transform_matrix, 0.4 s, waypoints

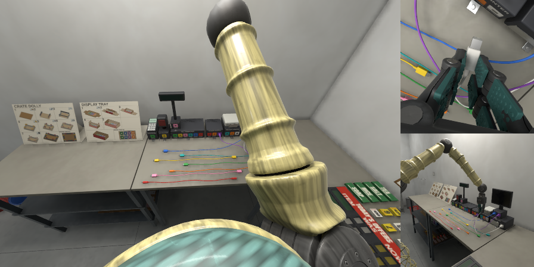R 623 -629 150, 5 0 -100, -14 -99 0, 15. Base. Head -27 42. Camera 125 -39 762, 66 -34 -67, -46 -89 0
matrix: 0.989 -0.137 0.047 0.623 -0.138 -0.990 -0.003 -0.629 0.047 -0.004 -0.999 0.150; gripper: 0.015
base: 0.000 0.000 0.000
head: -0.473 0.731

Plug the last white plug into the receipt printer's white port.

matrix: 0.938 -0.344 0.051 0.637 -0.343 -0.939 -0.024 -0.639 0.056 0.005 -0.998 0.083; gripper: 0.000
